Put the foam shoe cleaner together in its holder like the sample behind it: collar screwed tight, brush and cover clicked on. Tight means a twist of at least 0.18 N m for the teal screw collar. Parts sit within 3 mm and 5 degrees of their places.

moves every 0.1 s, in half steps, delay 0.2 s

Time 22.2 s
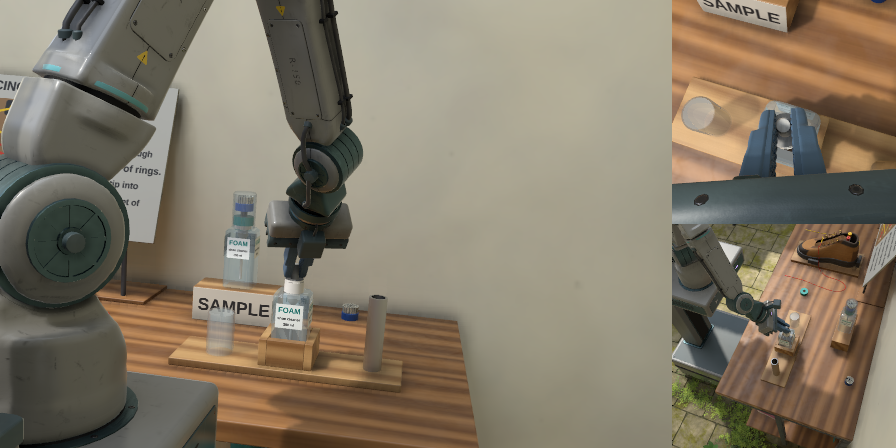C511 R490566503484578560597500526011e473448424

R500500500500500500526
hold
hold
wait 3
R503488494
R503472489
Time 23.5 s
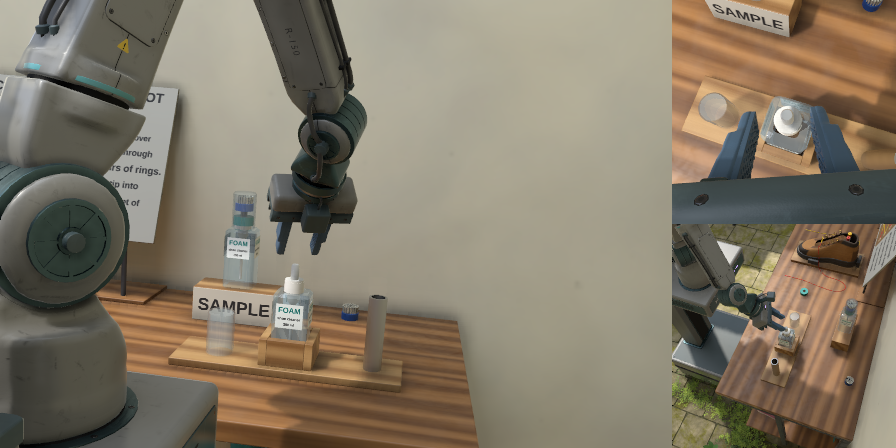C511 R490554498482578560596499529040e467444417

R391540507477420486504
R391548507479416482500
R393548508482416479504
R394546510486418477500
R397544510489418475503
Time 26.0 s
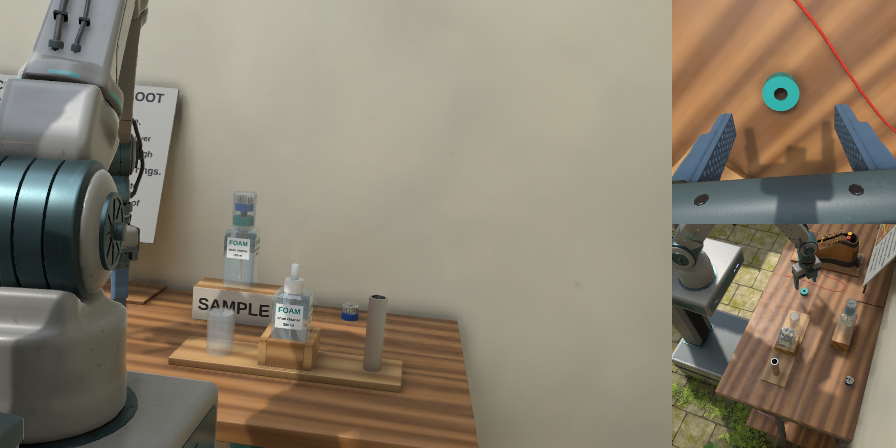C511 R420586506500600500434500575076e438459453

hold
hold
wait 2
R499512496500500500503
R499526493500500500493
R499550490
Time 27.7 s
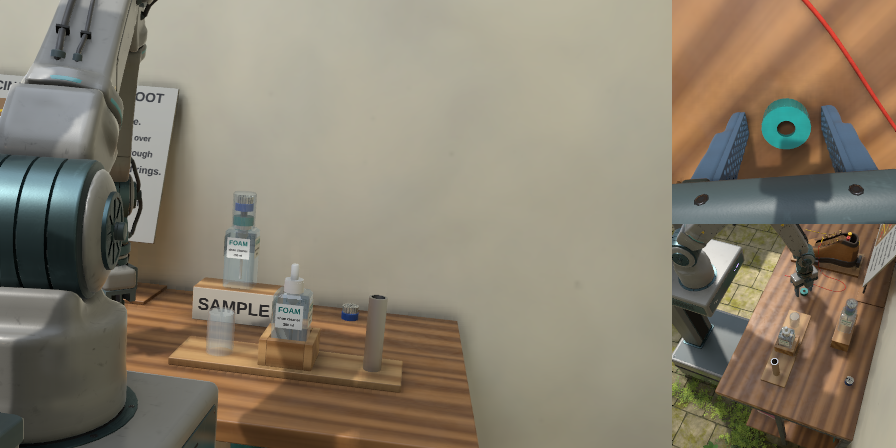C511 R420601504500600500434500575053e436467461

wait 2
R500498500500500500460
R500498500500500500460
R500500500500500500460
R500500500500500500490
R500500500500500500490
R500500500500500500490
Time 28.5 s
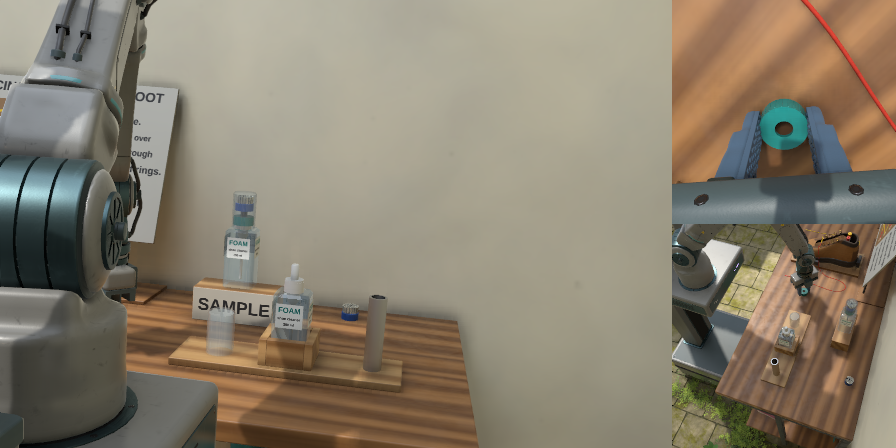C511 R420601504500600500434500575034e436467461

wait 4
R500486500
R503470500
R514442500500496500500
R531422500500490500500
R551410500500486500500
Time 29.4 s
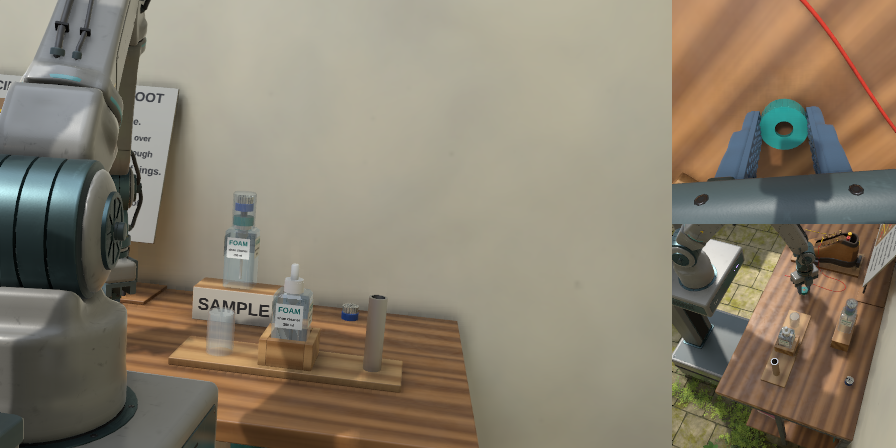C511 R420597504500600500434500575034e436465459

R565408500500484500500
R576412503499484501500
R582416503499484501500
R591426503499482499500
R598436502499482499500
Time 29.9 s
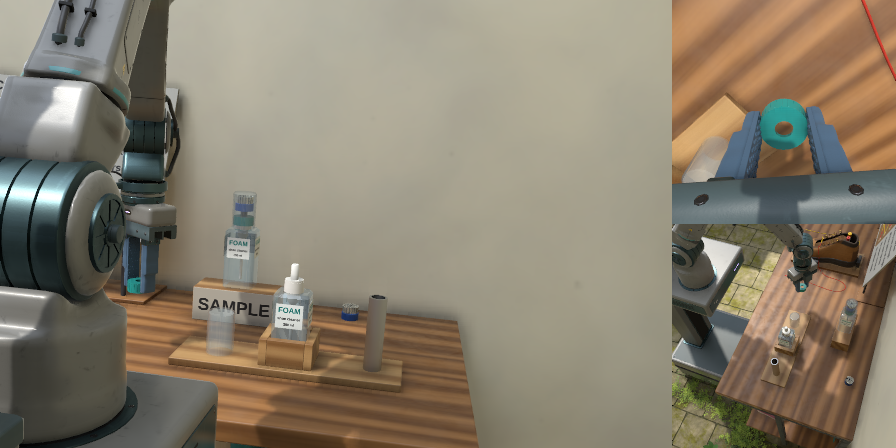C511 R437573504499600500424499565034e449452443

R603446502500482500500
R607454503500482500500
R610464503500482500500
R612474504499484499500
R607482503500484500500
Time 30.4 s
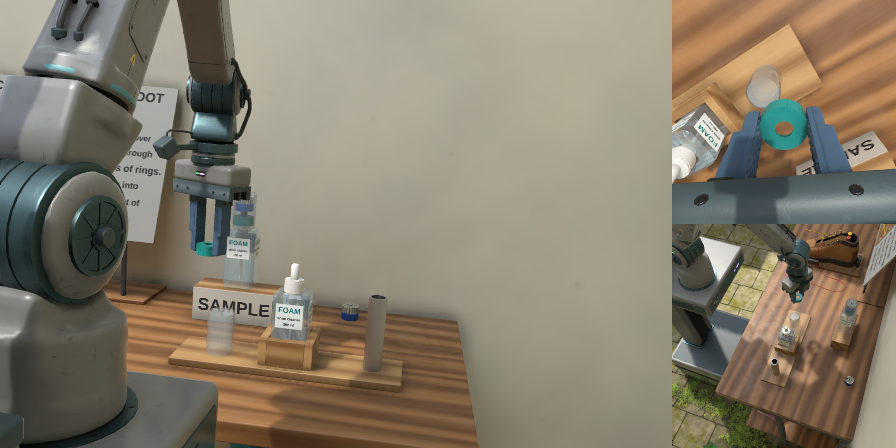C511 R461560505500600500415500553034e456449435

R598484502500486500500e542508494
R574488500500490500500
R547492501500492497500
R521498501
R507498501
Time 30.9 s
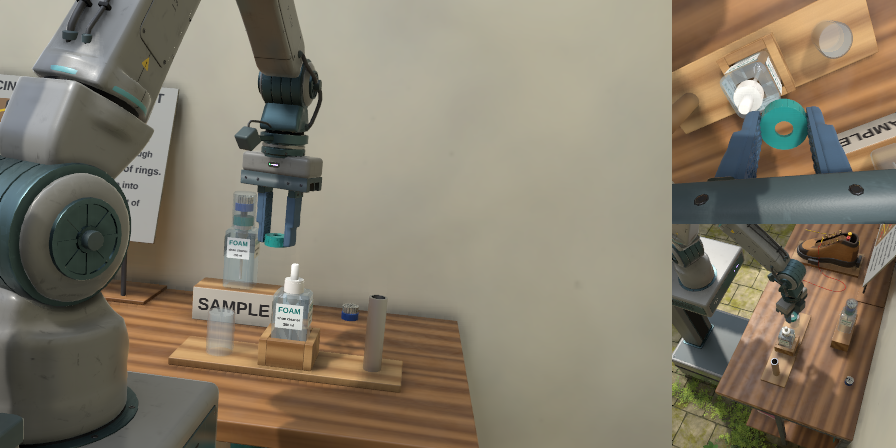C511 R485556505500600500409500542034e467450433

hold
hold
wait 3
R507506493
R516510484
R524518479500502503500
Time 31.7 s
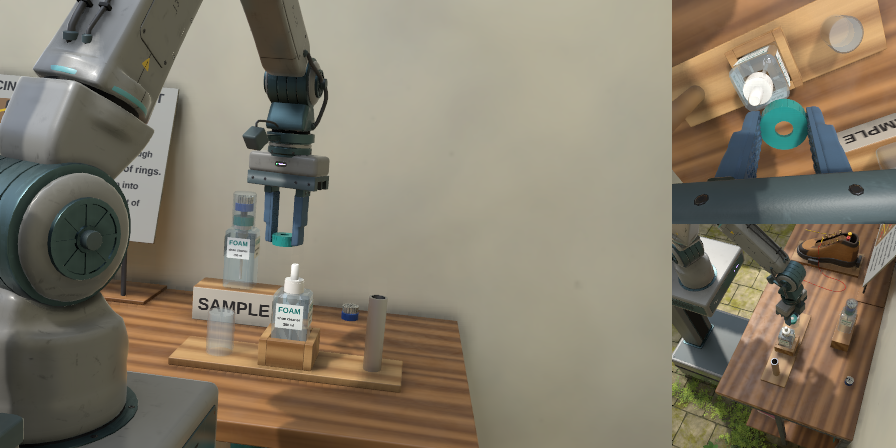C511 R486555506501600500409501542034e467450433

R525524477
R518532484
R508532492
R501526499
R500520500
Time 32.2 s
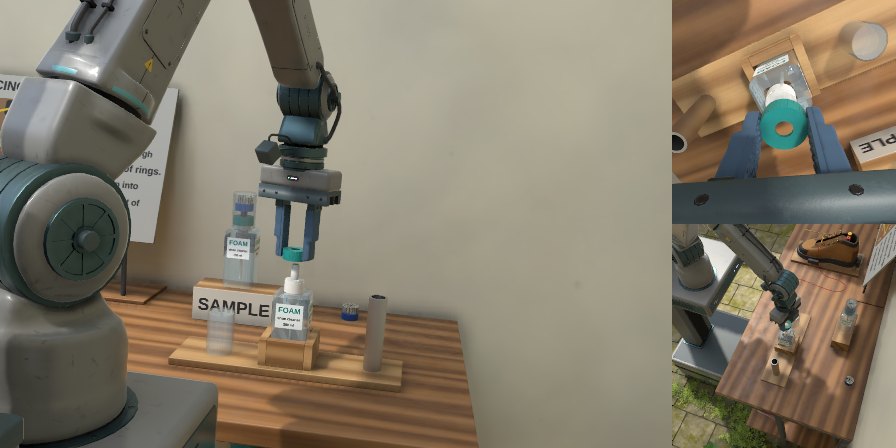C511 R491561501499600500409499542034e470451434

R500518500
R500518500
R499516501
R499514501
hold
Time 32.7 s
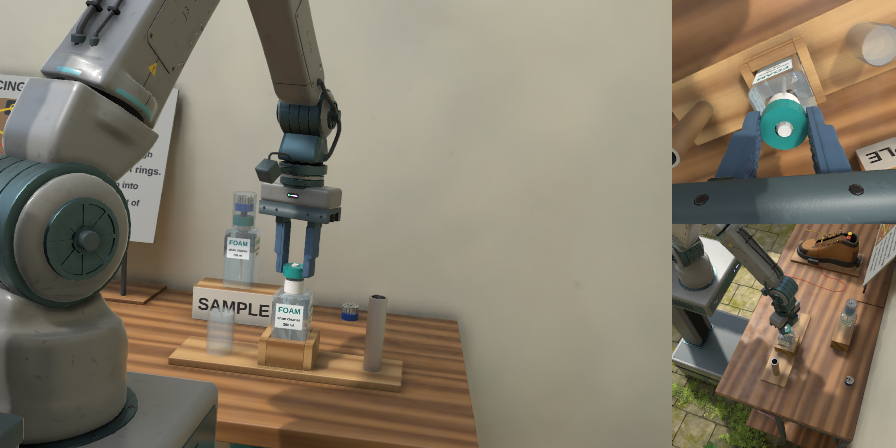C511 R491566501499600500409499542034e471453435

hold
hold
R500502500500520500500
R500502500500558500500
R500502500500590500500
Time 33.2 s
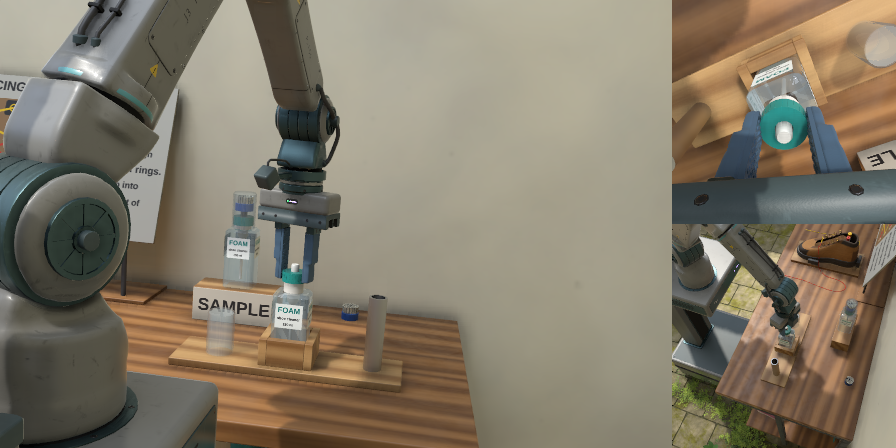C511 R491568501500600500409500542034e471453436

R500502500500602500500
R500502500500604500500
R501502499499604499500
R501502499499604499500
R501502499500604500500
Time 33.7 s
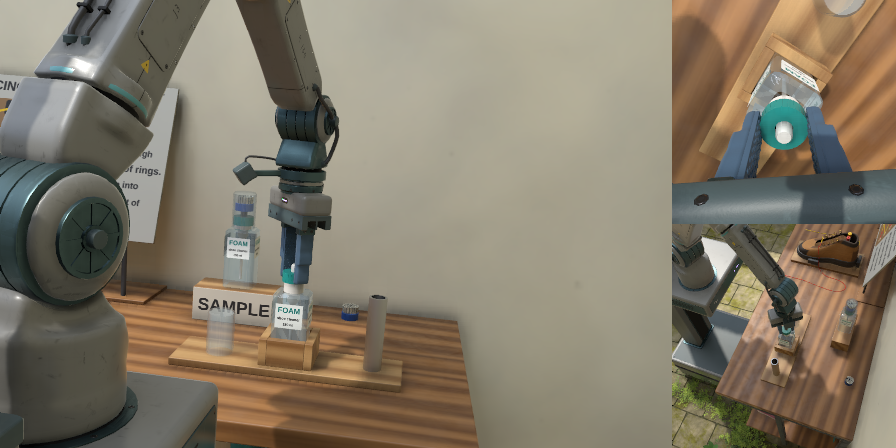C511 R491568501500600500466500594034e464453439

R501500499500604500500
R501502499499602499500
R501502499499602499500
R500502497499602499500
R500502497499602501500
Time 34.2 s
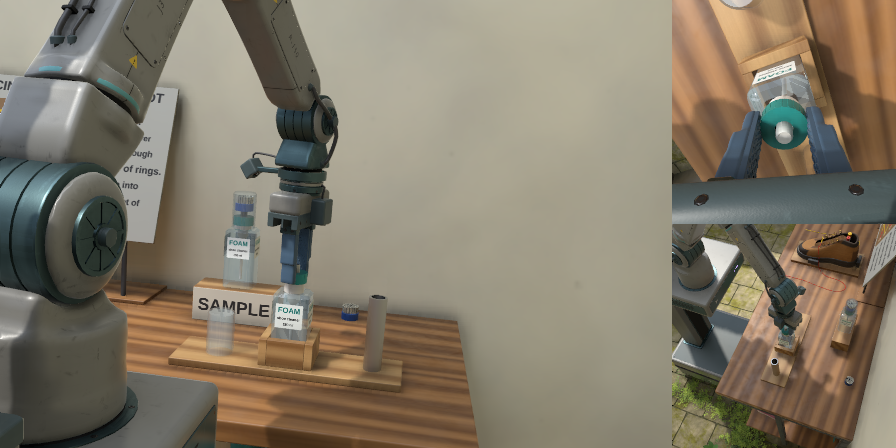C511 R491568501500600501545500589034e459453441

R499502499499602501500
R500502500497602500500
R500502500499602499500
R499502499499602499500
R499502499500598500500
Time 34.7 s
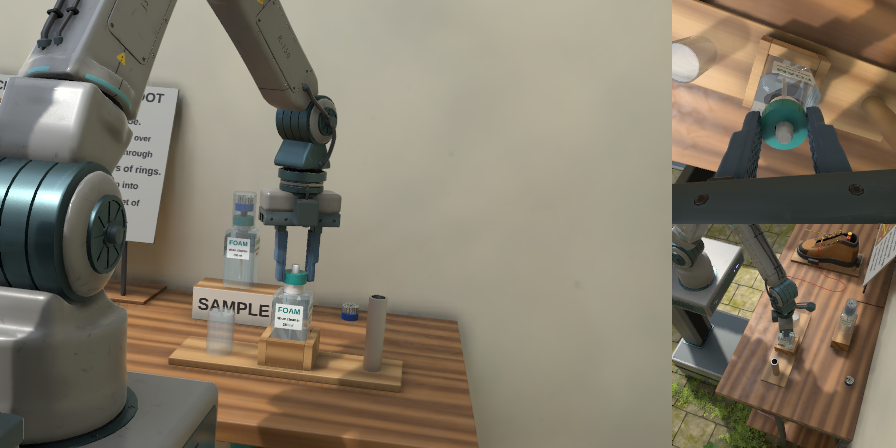C511 R491568501500600500598500521034e453454445

R499502499500566500500
R500502500500530500500
hold
hold
R500500500500500500517
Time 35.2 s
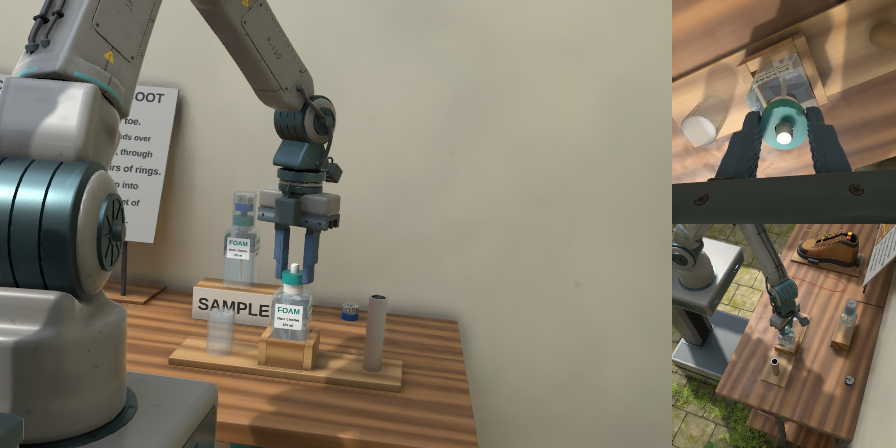C511 R491568501500600501590500457034e447455447

hold
hold
hold
R500500500500494500500
R500500500500456500500
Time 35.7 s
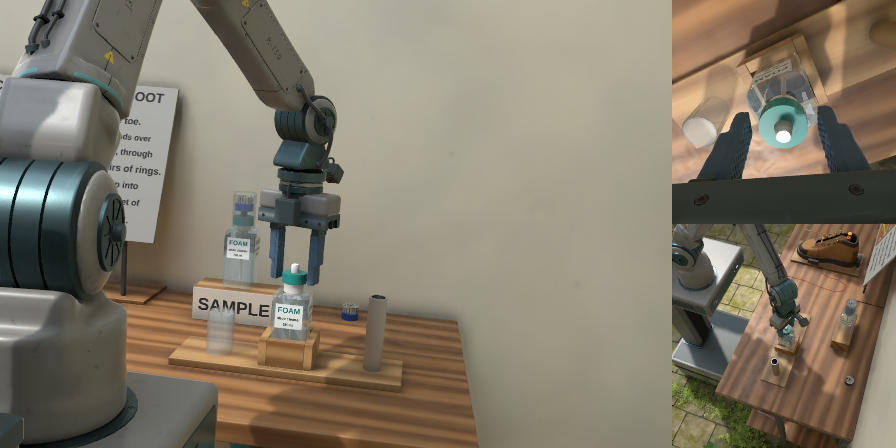C511 R491569501500600500590500456051e447455448

R500500500499414501500
R501500499500388500500
R500500500500382500500
R500500500500382500500
R500500500500384500500
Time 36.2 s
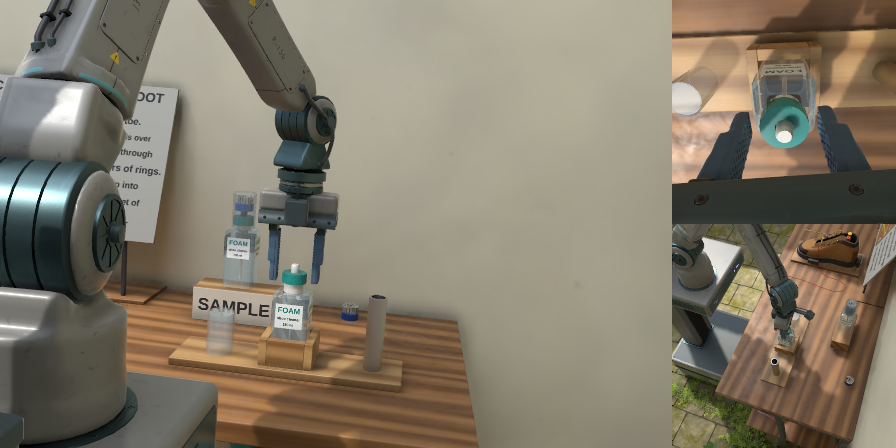C511 R491569501500600500600500504051e451454446

R500500500500384500500
R500500500499382501500
R500500500499382501500
R501500499501382501500
R501500499501382501500
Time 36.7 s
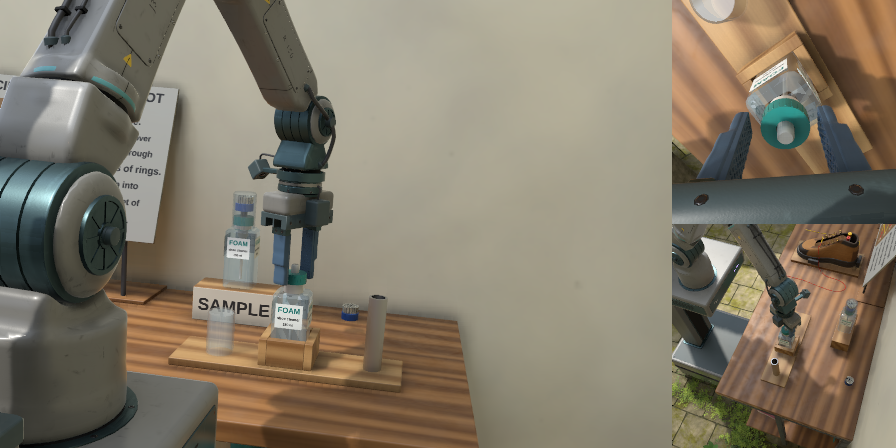C511 R491569501500600500539500592051e459453442

R500498500500382500500
R499500501500384500500
R500500500500384500500e534502486
R501500499500382500500
R501500499499382501500
